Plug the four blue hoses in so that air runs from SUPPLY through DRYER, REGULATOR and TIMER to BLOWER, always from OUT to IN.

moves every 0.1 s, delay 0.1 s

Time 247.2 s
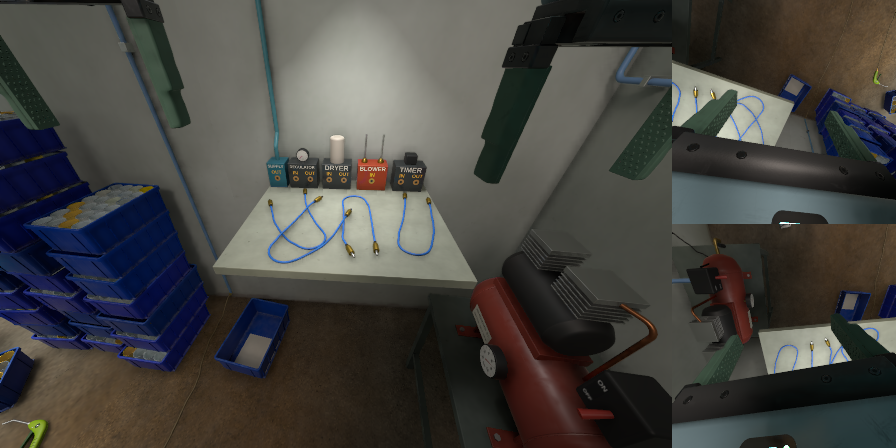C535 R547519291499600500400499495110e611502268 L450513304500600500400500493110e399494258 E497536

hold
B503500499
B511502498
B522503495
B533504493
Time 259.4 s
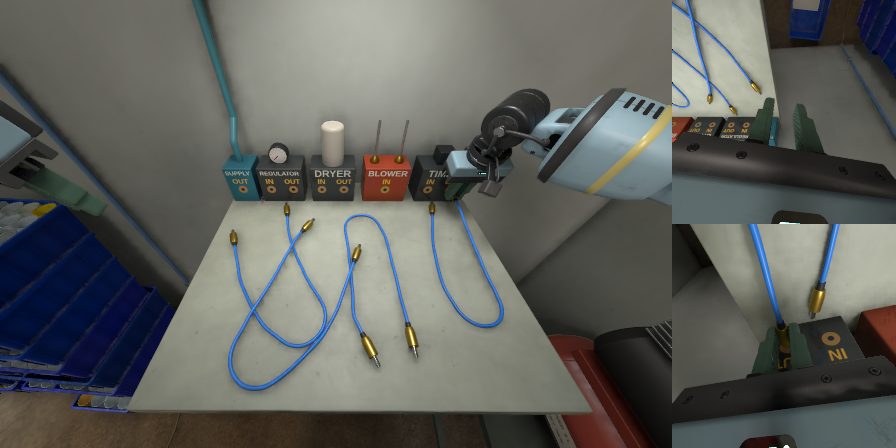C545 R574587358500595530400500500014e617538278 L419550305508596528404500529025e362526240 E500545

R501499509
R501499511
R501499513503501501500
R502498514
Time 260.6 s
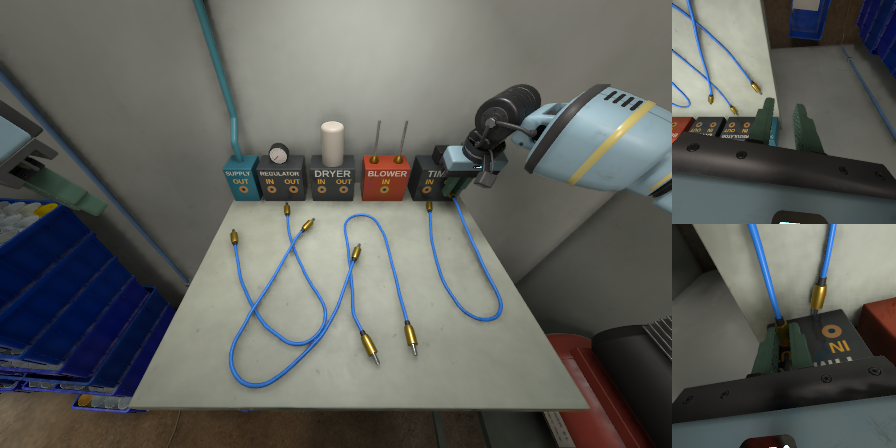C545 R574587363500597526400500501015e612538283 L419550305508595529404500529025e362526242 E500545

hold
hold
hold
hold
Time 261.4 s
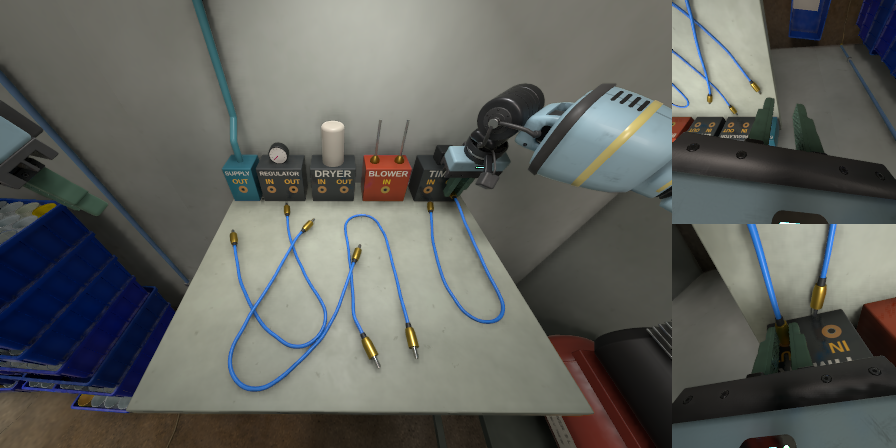C545 R574586361500596527400500501014e614538280 L419550305508596528404500529025e362526240 E500545

hold
R500502499500500500511
hold
hold
hold
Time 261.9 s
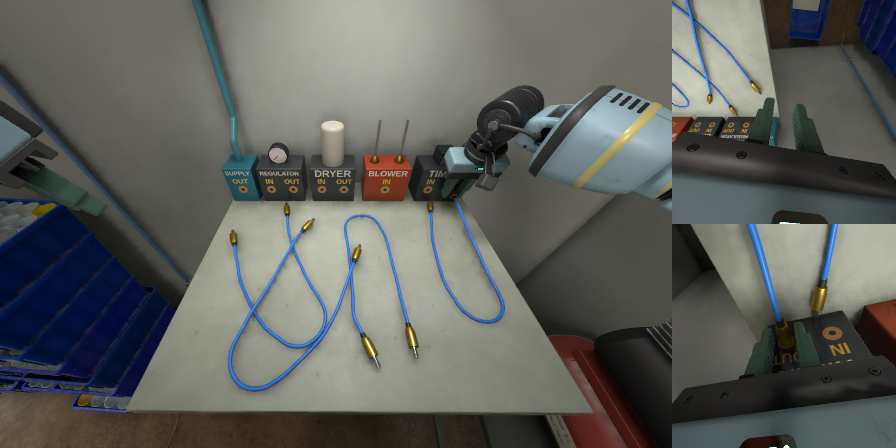C545 R574587361500596527400500501025e614538280 L419550305508596528404500529025e362526240 E500545

R499495496
R499486491500501500500
R492480486500505500500
R479480482501510500500
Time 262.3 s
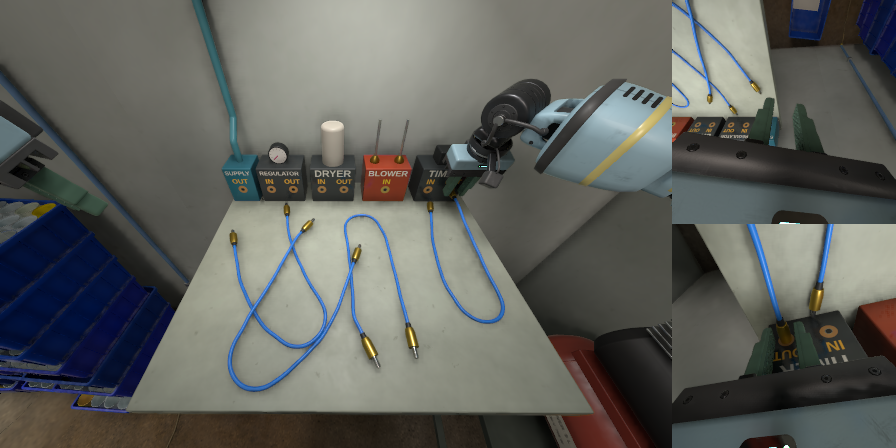C545 R573583358500596527400500502025e615537279 L419550305508596528404500529025e362526240 E500545

R471493486502513499500
R471515495501513499500
R479528502501510500500
R491527504500506500500
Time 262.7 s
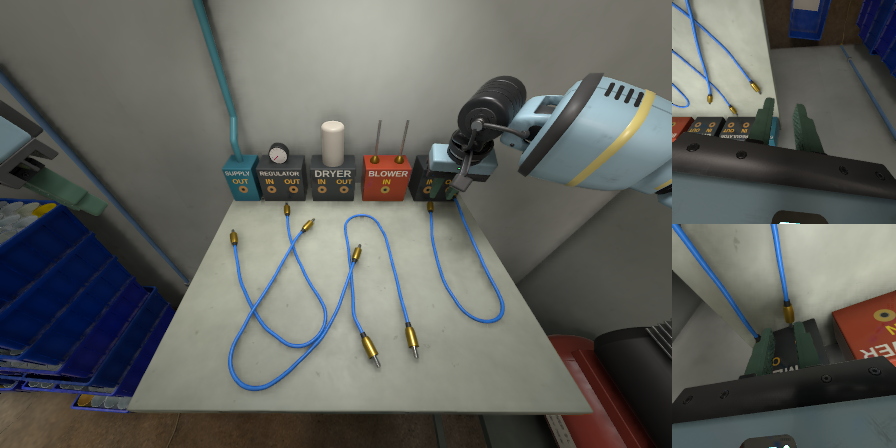C545 R562584354506596528402500520025e612535281 L419550305508596528404500529025e362526240 E500545

R499517503500503500500
hold
hold
hold
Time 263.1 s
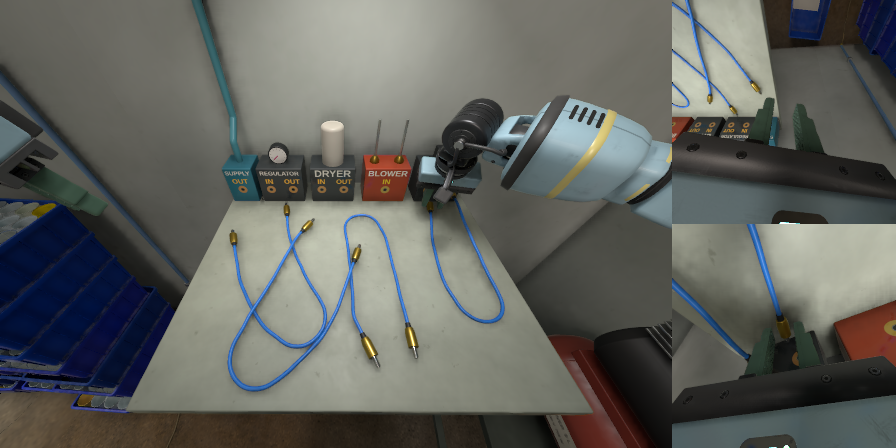C545 R561590355507596528403500524025e610539283 L419550305508596528404500529025e362526240 E500545

hold
R500500500
R500502501
R501504502501499501500
R501505502
R501505501
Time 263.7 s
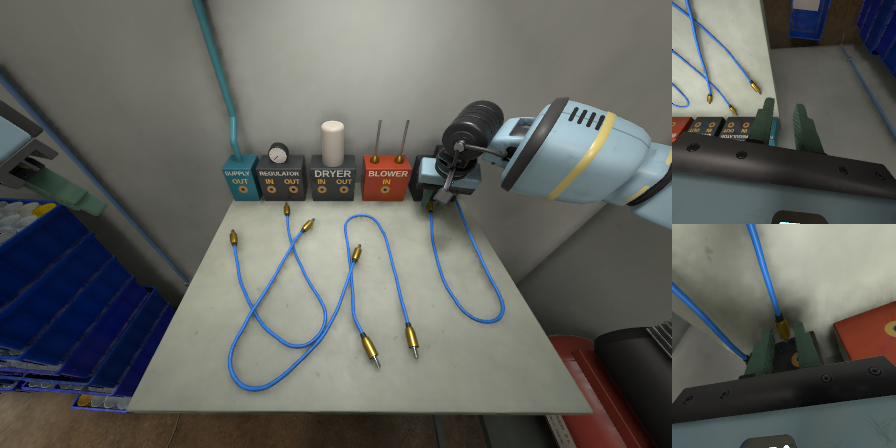C545 R561591355506596529403499523025e610539283 L419550305508596528404500529025e362526240 E500545

R500506500
R500507499
R500506500
R500506500
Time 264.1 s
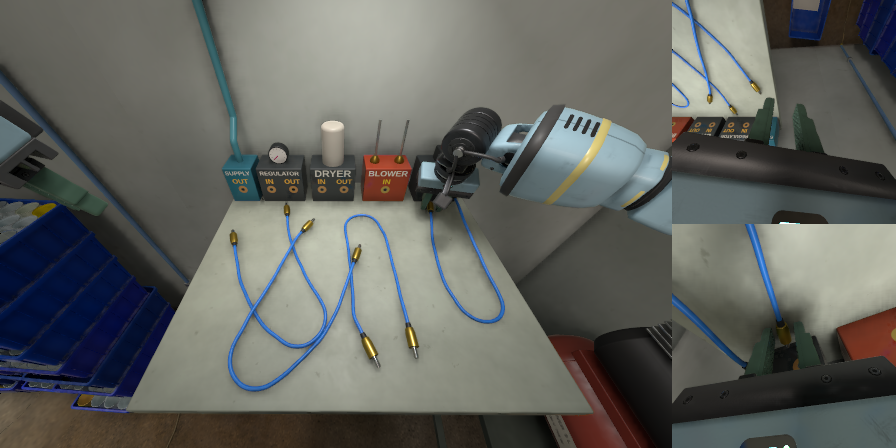C545 R561594355506596529403499523025e610541283 L419550305508596528404500529025e362526240 E500545

R500505500
R500506500
R500500500
hold
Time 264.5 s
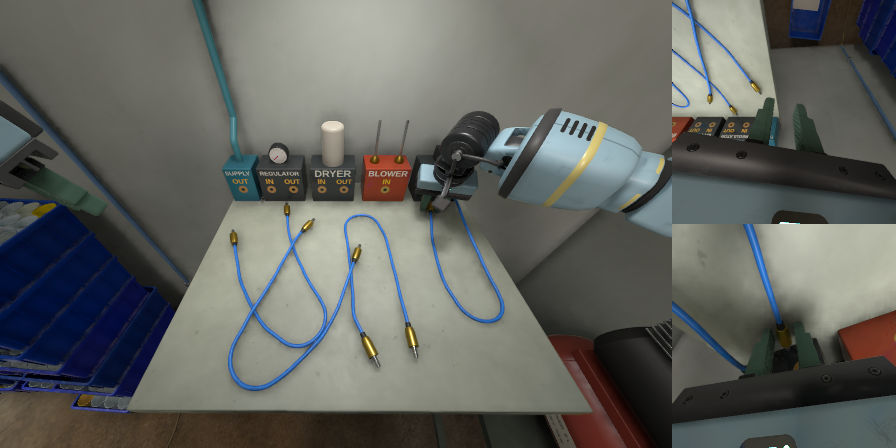C545 R561595356506595529403499523025e610541283 L419550305508596528404500529025e362526240 E500545

hold
hold
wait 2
R500500500500500500475
R500501500
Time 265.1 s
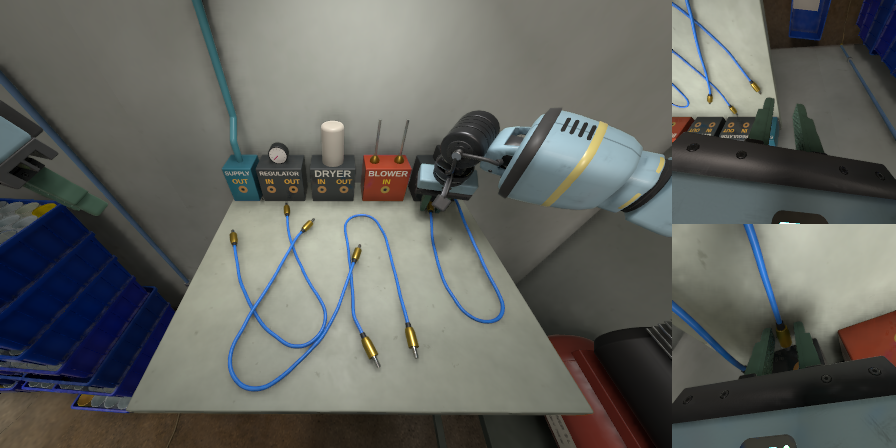C545 R561595355506596529403499523025e610541283 L419550305508596528404500529025e362526240 E500545

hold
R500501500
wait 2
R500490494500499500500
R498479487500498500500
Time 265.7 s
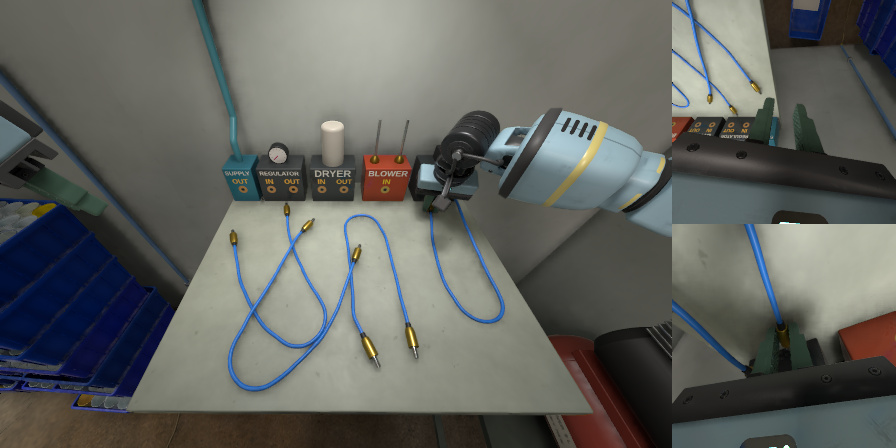C545 R561595355506596529403499523014e610541283 L419550305508596528404500529025e362526240 E500545

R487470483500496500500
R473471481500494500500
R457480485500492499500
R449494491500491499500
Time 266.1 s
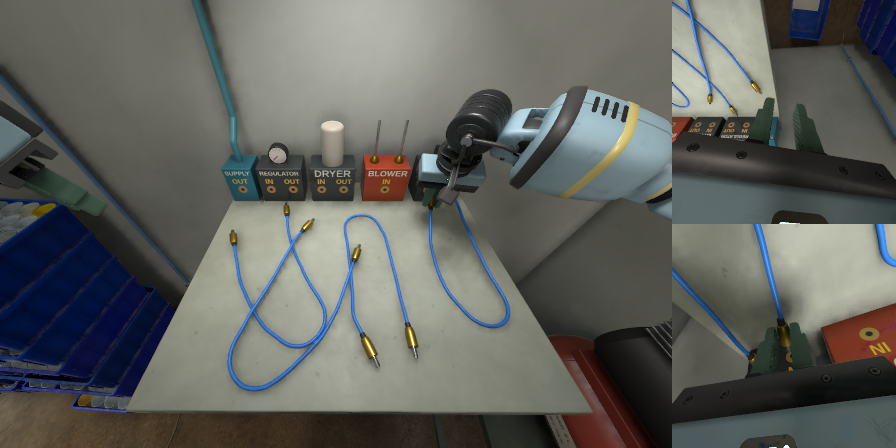C545 R556584349504595530402499517016e611537282 L419550305508596528404500529025e362526240 E500545

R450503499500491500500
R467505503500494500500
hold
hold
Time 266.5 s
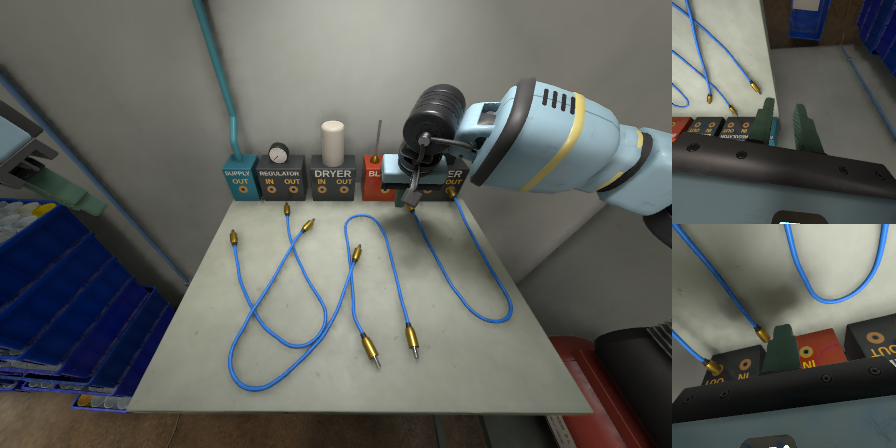C545 R537583347502595530400500506000e600536288 L419550305508596528404500529025e362526240 E500545

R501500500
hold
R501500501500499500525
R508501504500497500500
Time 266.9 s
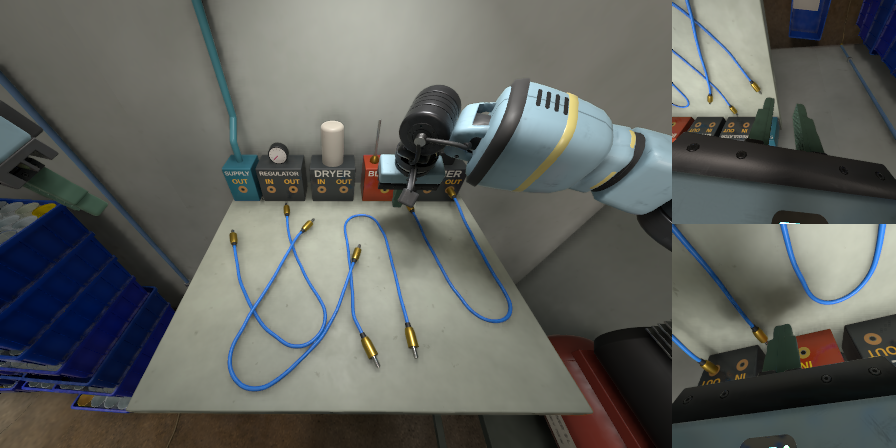C545 R536583347502595530400500505000e600536288 L419550305508596528404500529025e362526240 E500545

R517503509500494500500
R524507514499490500500
R527511518499488501500
R520513515499490501500
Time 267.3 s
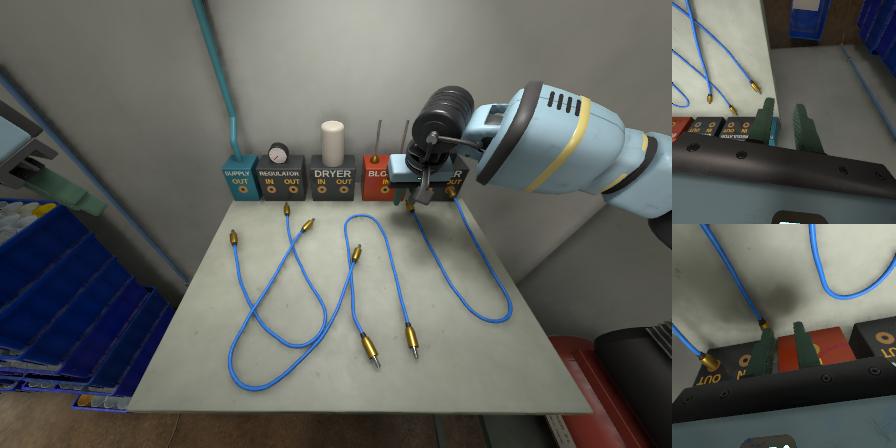C545 R543585351499595530400501497025e603537287 L419550305508596528404500529025e362526240 E500545

R511513510500493500500
R502508505
hold
hold
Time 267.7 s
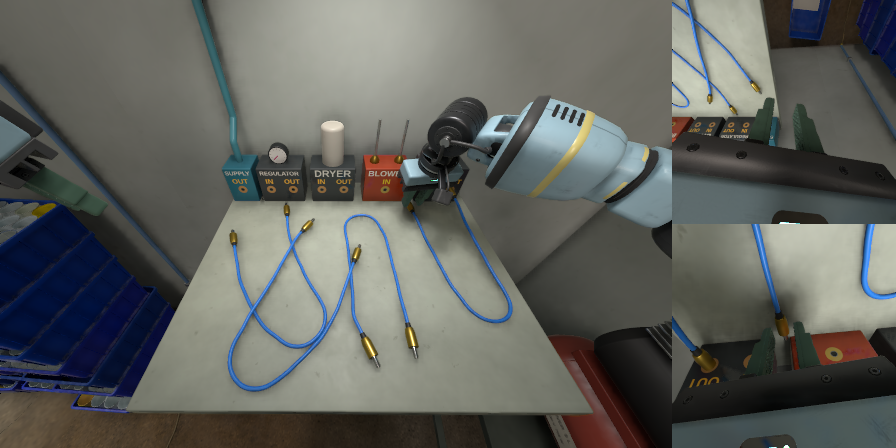C545 R548590356496596529401500486025e606541286 L419550305508596528404500529025e362526240 E500545

hold
R501501500
R501503500500501500500
R502505499
R501506499500501500500
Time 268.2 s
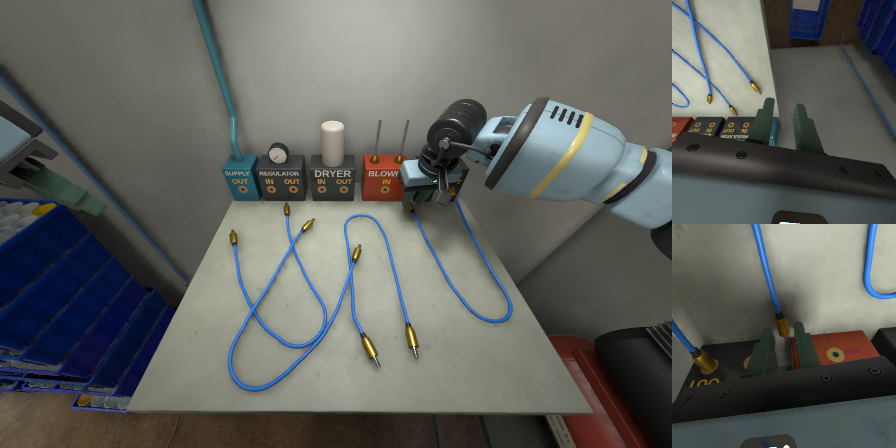C545 R549590356496596529401500486025e606541286 L419550305508596528404500529025e362526240 E500545

R501506500
R500506500
R500506500
R500506500
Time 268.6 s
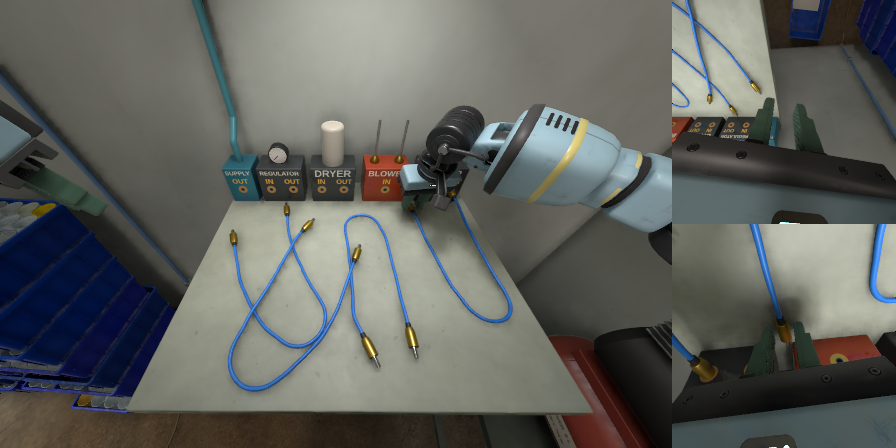C545 R549593356496596529401500487025e606542285 L419550305508596528404500529025e362526240 E500545

R500506500
R500506500
R500506500
R500500500
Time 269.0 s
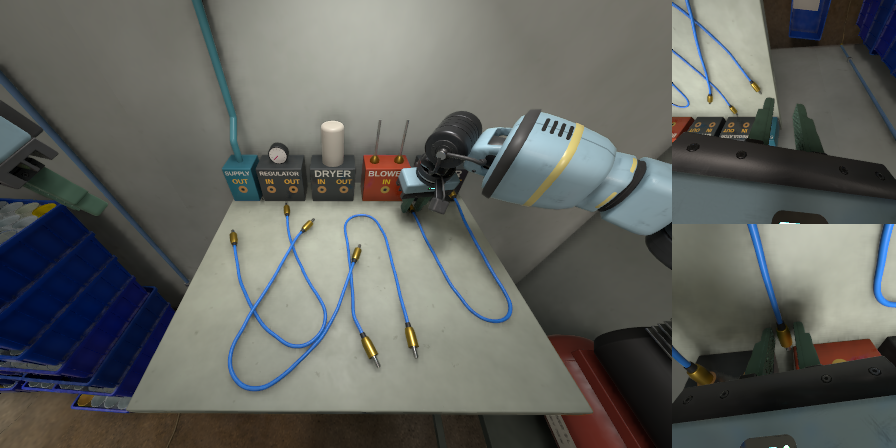C545 R549595356496595529401500487025e606543286 L419550305508596528404500529025e362526240 E500545

hold
hold
hold
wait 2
R500500500500500500475
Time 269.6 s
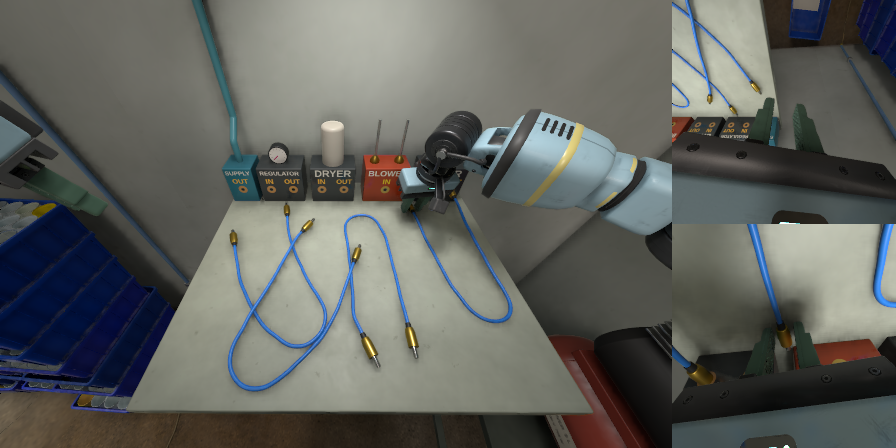C545 R549595356496596529401500487025e606543286 L419550305508596528404500529025e362526240 E500545

hold
R500501500
hold
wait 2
R500490494
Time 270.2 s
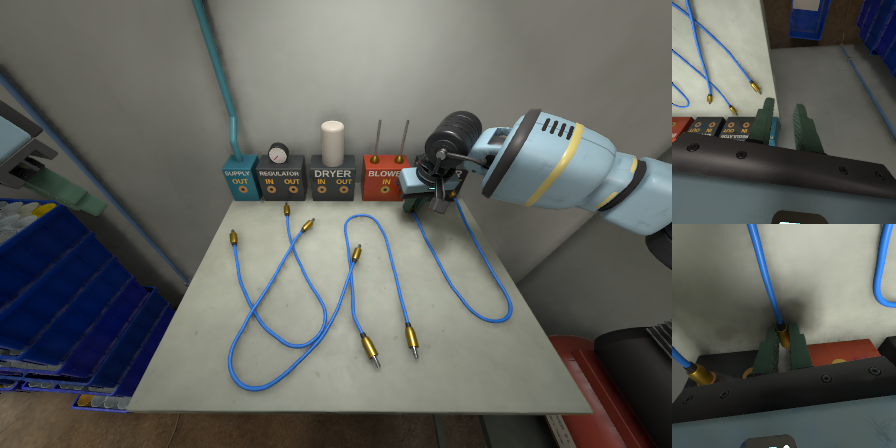C545 R549595356496596529401500487014e606543286 L419550305508596528404500529025e362526240 E500545

R498479487500501500500
R488470481500503500500
R475471479500505500500
R464484488500507500500
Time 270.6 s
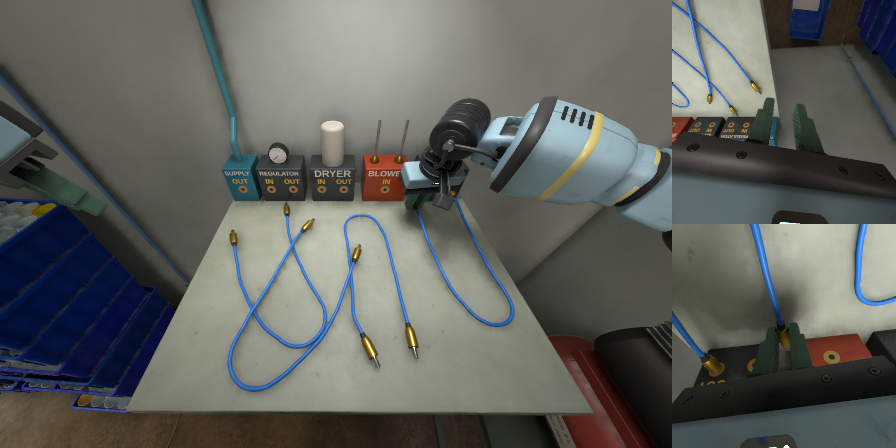C545 R547587351497596529401500489014e607540285 L419550305508596528404500529025e362526240 E500545

R461500499500507500500
R473511510500506500500
R489513515
R498508511
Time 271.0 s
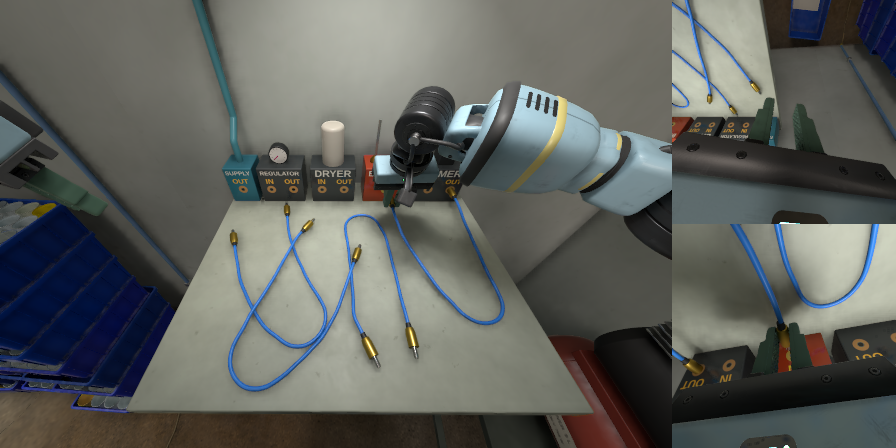C545 R533585349500596530400500499014e597538290 L419550305508596528404500529025e362526240 E500545

hold
hold
hold
R501500505500501500500
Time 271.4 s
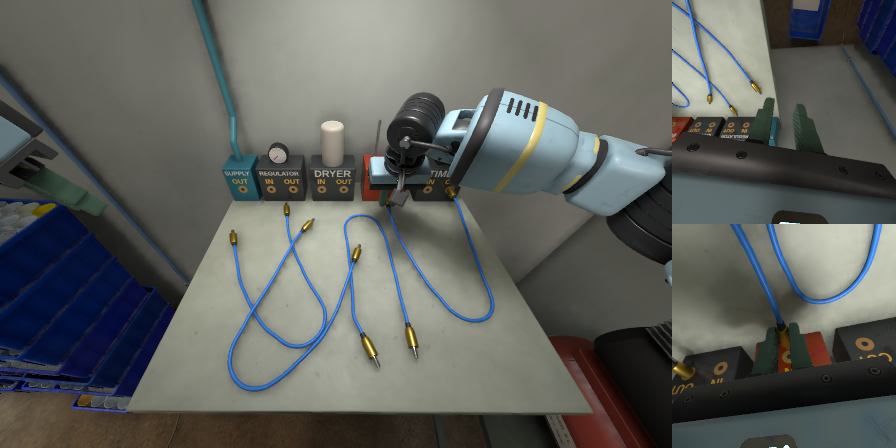C545 R532587352500595530400500499014e595539291 L419550305508596528404500529025e362526240 E500545

R502500509500502499500
R501500510
R500499508
R500499507
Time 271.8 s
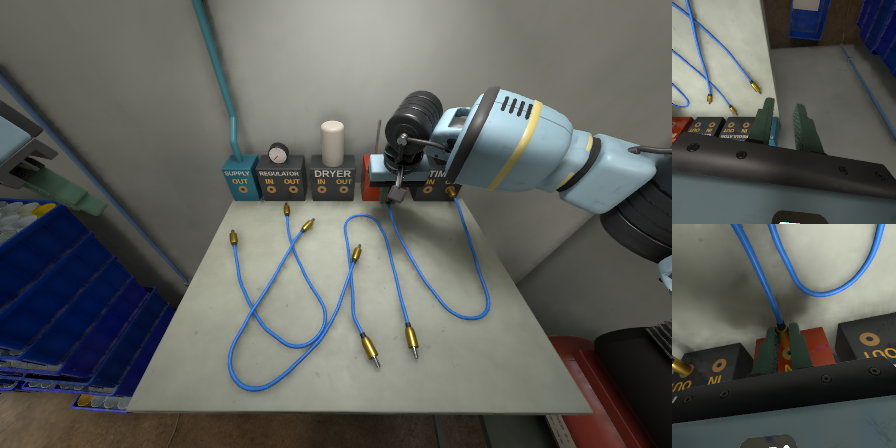C545 R533587355501595530400501501014e593539291 L419550305508596528404500529025e362526240 E500545

R500499507
R500500505
hold
hold
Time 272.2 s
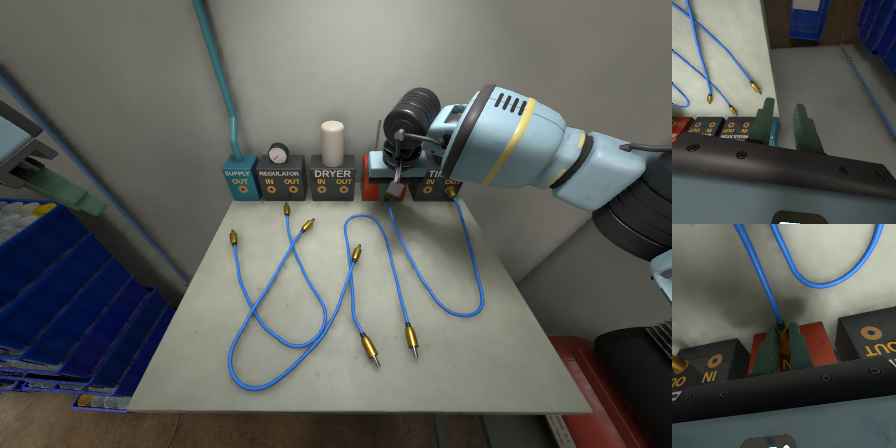C545 R533587357501596529400501501014e591539292 L419550305508596528404500529025e362526240 E500545

hold
R501500505
R501500507
R501500508501500501500
R502500508
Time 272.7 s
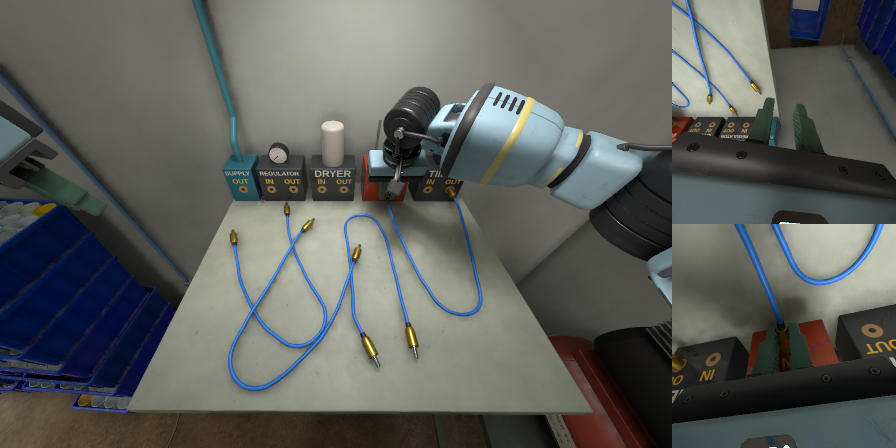C545 R533587358501596529400501501014e591539292 L419550305508596528404500529025e362526240 E500545

R502500510
R502500512
R503499513
R503499513503500500500
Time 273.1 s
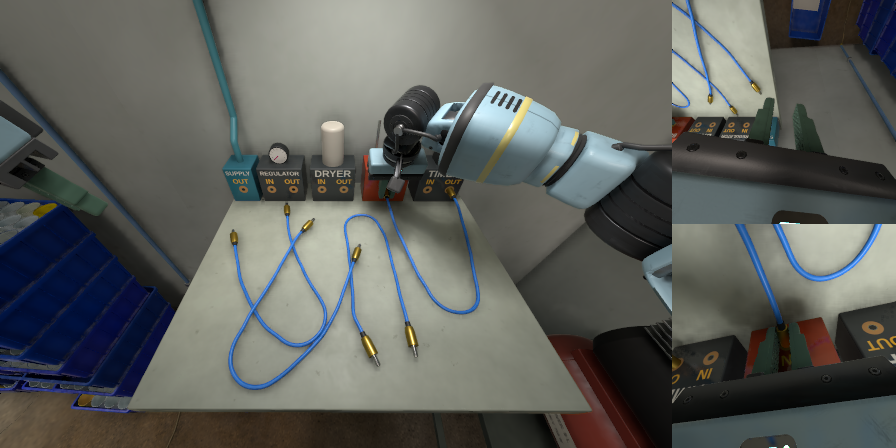C545 R533587360500596528400500500014e590539293 L419550305508596528404500529025e362526241 E500545

R503499514
R504499517
R504499519
R504499521505501500500
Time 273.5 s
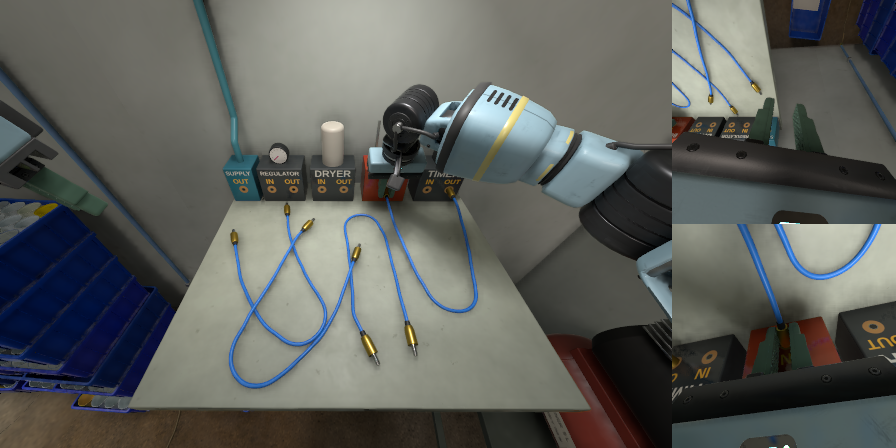C545 R533587361500596526400500500015e588539294 L419550305508595529404500529025e362526241 E500545

R504499522
R504499522
R500502503500500500500
hold
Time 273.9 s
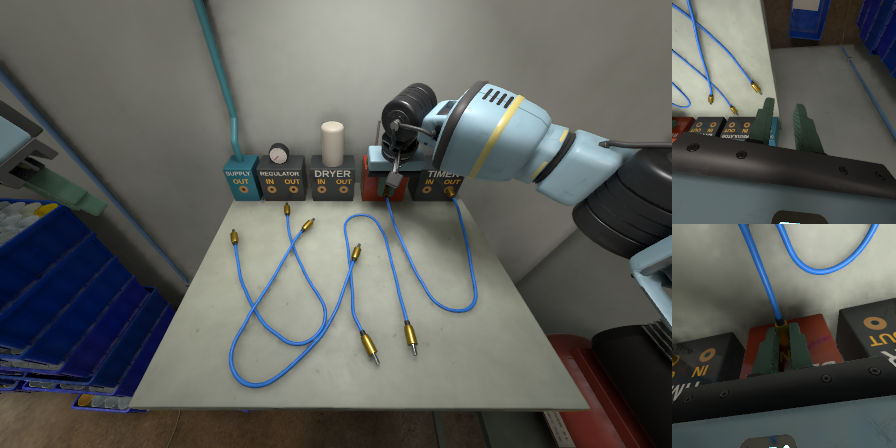C545 R533587362500597526400500501014e587539295 L419550305508595529404500529025e362526242 E500545

hold
hold
hold
hold
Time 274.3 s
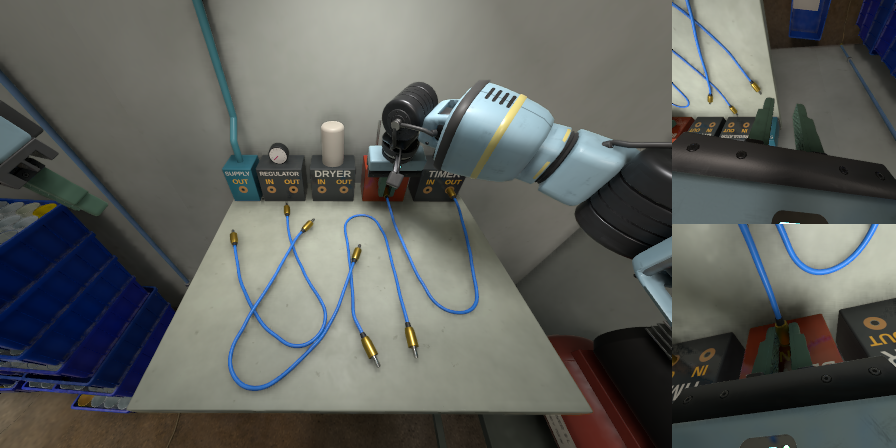C545 R533587361500597525400500501014e587539294 L419550305508596528404500529025e362526241 E500545

R500502501
R500502499
R500502498
hold
hold
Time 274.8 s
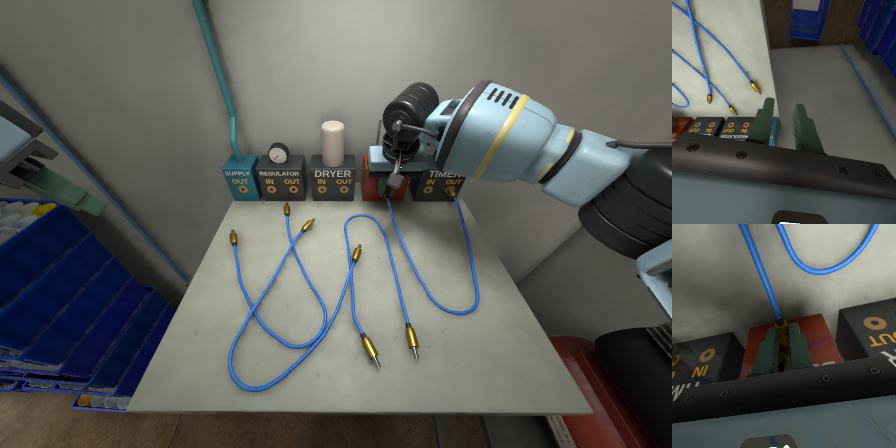C545 R533587361500596527400500501014e588539293 L419550305508596528404500529025e362526240 E500545

R500500500500500500500
hold
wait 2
R500500499500500500511
hold
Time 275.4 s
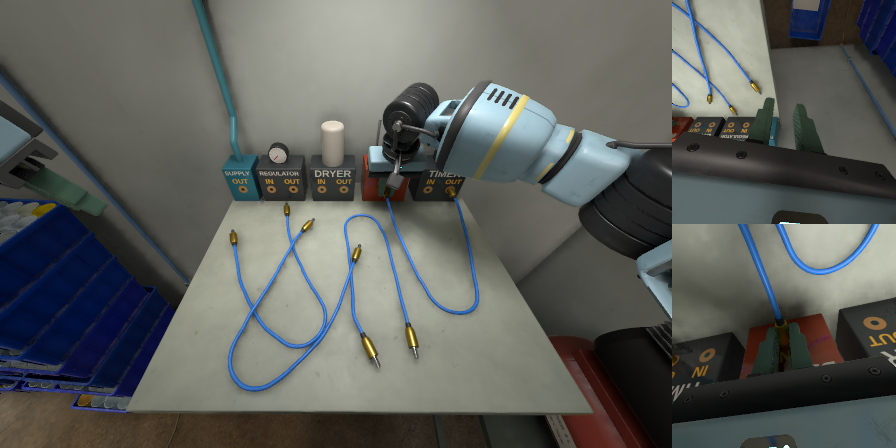C545 R533587361500596527400500501015e588539293 L419550305508596528404500529025e362526240 E500545

hold
hold
R500497498 L504501502
R500489492499498500500 L512505506500501500500
R503481484499497500500 L523510511500502500500
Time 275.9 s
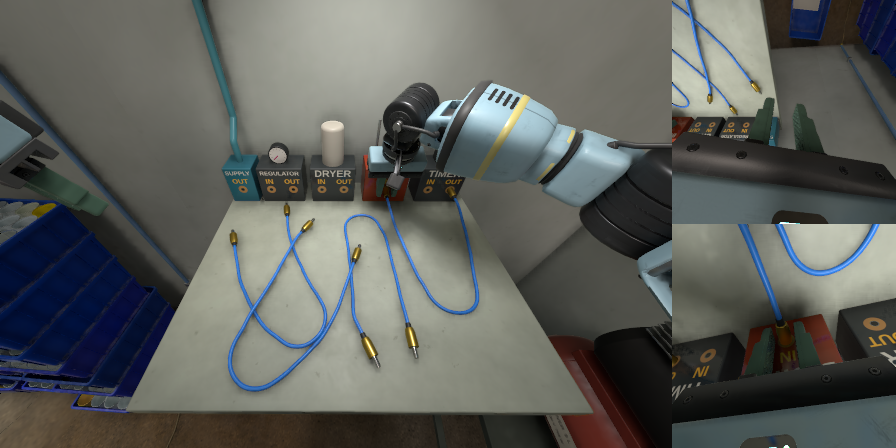C545 R533586360500596527400500501025e589539293 L420551305508596528404500529025e362526241 E500545

R510473476500496500500 L534514517500503500500
R518470471500495500500 L541516521500504500500
R527474468500495500500 L544517522500504500500e523492536
R532480467500495500500 L544518522500504500500e525493535
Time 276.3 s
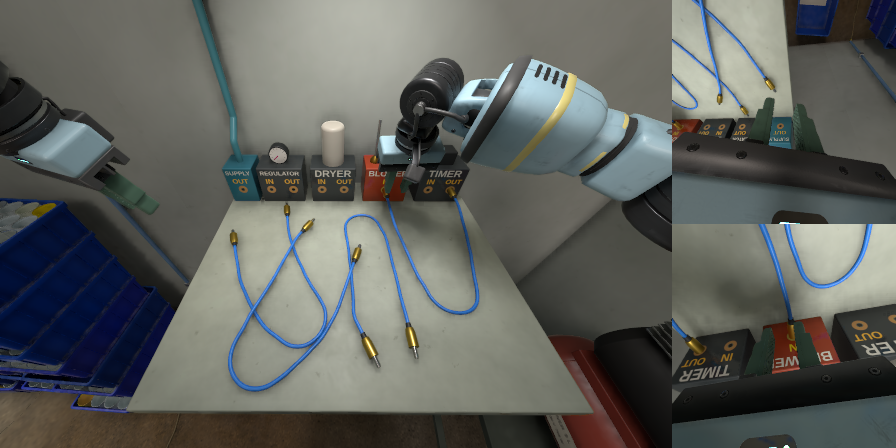C545 R535577353499596527400500496025e597534289 L431555310509596528405500532025e368524252 E500545

R535482467500494500500 L544517522500504499500e526494533
R535482467500494500500 L543517522500504499500
R535482467500495500500 L543517522501504500500
R534483467500495500500 L544518522500504500500
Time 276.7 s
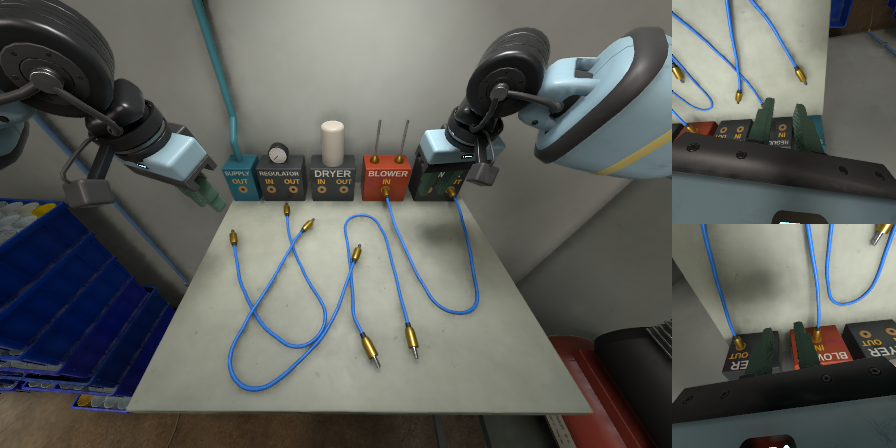C545 R551567337496596527401500486025e614532279 L451563321511596527408500539025e380521267 E500545

R534482468500494500500 L543517523500503500500
R535482468499494500500 L543517522500503499500e538501527
R535482467499495500500 L543518522501504499500
R534482467500495500500 L540521520501505500500
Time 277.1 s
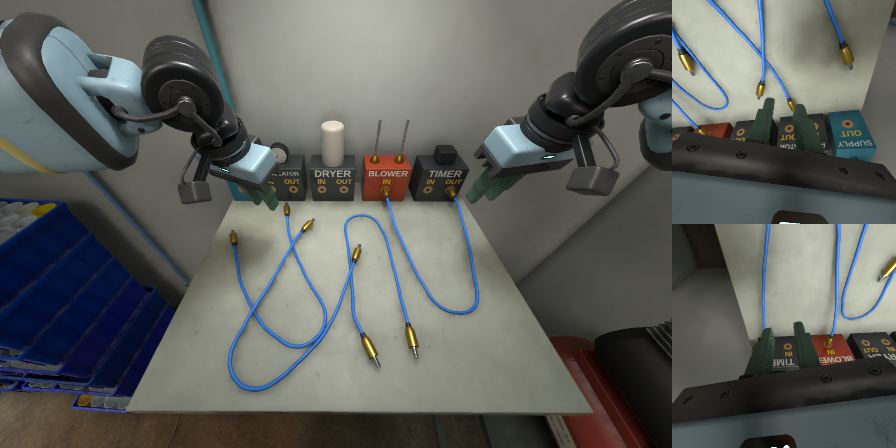C545 R566560323494596527402500478025e629531265 L470571331513596526410500543025e396522280 E500545

R532483469500495500500 L531530516500505500500
R529485473500495500500 L521533511500504500500
R521489479 L509529505501503499500
R513493487500498500500 L502519501501502499500
